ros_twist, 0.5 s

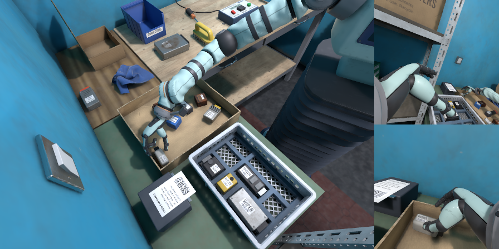R 596 -489 963, 45 42 -79, 82 -54 19, 29, tips 13 9 105, 11 65 105, 5 36 62. L 490 72 1205, -17 -91 -37, -95 25 -18, 81, tips 13 10 103, 18 -89 104, 3 -89 105. Base. Camera 740 -234 1525, -42 -33 -84, -52 85 -7

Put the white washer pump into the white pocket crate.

right_twist: {linear: {x: -0.003, y: -0.001, z: 0.003}, angular: {x: 0.00, y: 0.00, z: 0.00}}
right_gripper: {position: 0.027}
right_thumb: {thumb_x: 0.000, thumb_y: 0.005, thumb_z: 0.000}
right_index: {index_x: 0.001, index_y: 0.011, index_z: 0.000}
right_middle: {middle_x: 0.000, middle_y: 0.000, middle_z: 0.000}
left_twist: {linear: {x: -0.002, y: 0.000, z: 0.001}, angular: {x: 0.00, y: 0.00, z: 0.00}}
left_gripper: {position: 0.081}
left_thumb: {thumb_x: 0.000, thumb_y: 0.000, thumb_z: 0.000}
left_index: {index_x: 0.000, index_y: 0.000, index_z: 0.000}
left_middle: {middle_x: 0.000, middle_y: 0.000, middle_z: 0.000}
cmd_vel: {linear: {x: 0.000, y: 0.000}, angular: {z: 0.000}}
